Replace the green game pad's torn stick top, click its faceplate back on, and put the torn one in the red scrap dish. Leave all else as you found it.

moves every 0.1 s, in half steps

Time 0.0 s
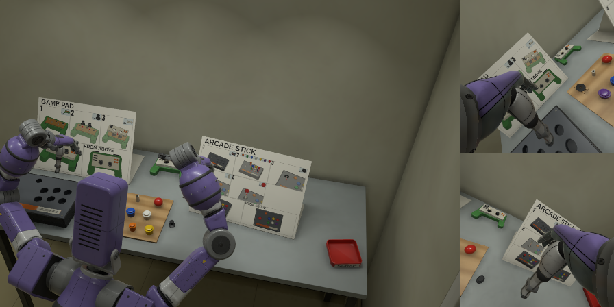C540 R482788567500600500545500589096t515488623i521606624m504606625r487607622e502792502 L362796598500600500455500411096t515512623i521394624m504394625r487393622e311809561

hold
R500496500 L500496500
R499486499e498484493 L499486499e500488497
R498474496e497470489 L498474496e498476496
R498462496e497458486 L498464496e498464493
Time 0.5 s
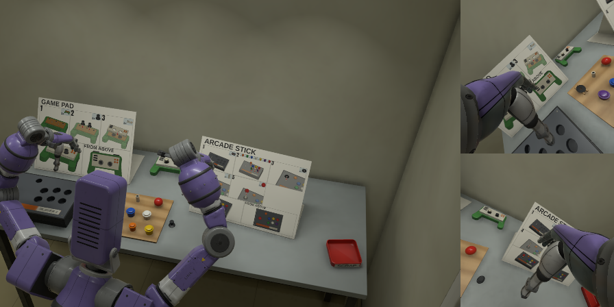C540 R482784566500600500545500589096t515488623i521606624m504606625r487607622e501789501 L362792597500600500454500411096t515512623i521394624m504394625r487393622e311806561

R500456497e494452486 L499456499e501458496
R499446499501500499500e490444488 L500446500501500499500e507452498
R500446500e488444489 L500446500e507452498
R500448500e490446488 L500448500e504450496
R500456500e491452489 L499456499e503456494
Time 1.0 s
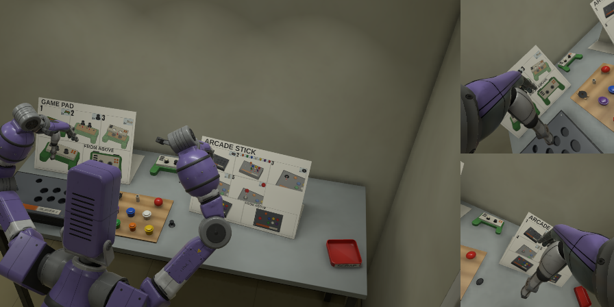C540 R482771566501600500545499589096t515488623i521606624m504606625r487607622e499774497 L361779597501600501454501411096t515512623i521394624m504394625r487393622e312793560

R500458500e493456490 L500460500e503460497
R500460500e494458492 L500462500e503462497
R499458501e493454490 L501458501e501456496
R500462500e496456490 L500460500e501460496
R500458500e493454490 L500458500e503458497
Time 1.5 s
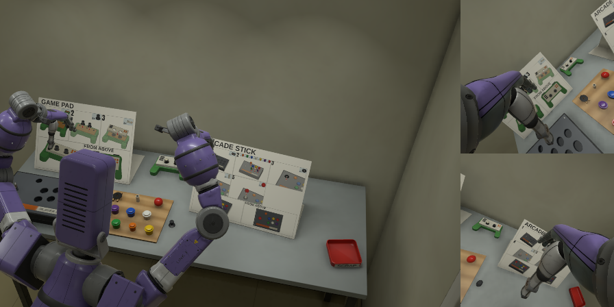C540 R482758566501600501545499589096t515488623i521606624m504606625r487607622e497762495 L361767597501600501455501411096t515512623i521394624m504394625r487393622e313782559

R501462501e494458492 L500462500e503460497
R500460503e493456493 L501460501e503458497
R501458501e493454493 L501458501e503456497
R500458500e494454492 L501458501e503456497
R501460501e493454493 L500458500e503458497
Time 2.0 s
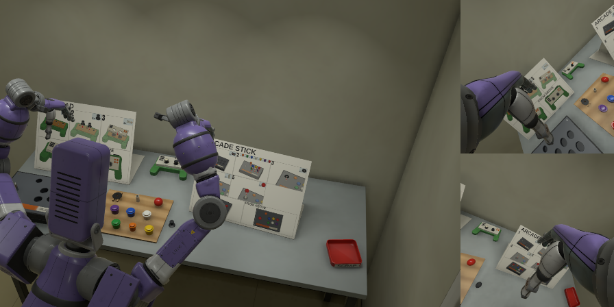C540 R482747566501600500545499589096t515488623i521606624m504606625r487607622e495750493 L362756597501600501454501411096t515512623i521394624m504394625r487393622e314771558

R501460501e493456493 L501460501e503458497
R501464501e494460494 L500464503499500501500e503462497
R500470503e497464494 L500470503e498464496
R500482503499500501500e500474497 L501482501e494476494
hold
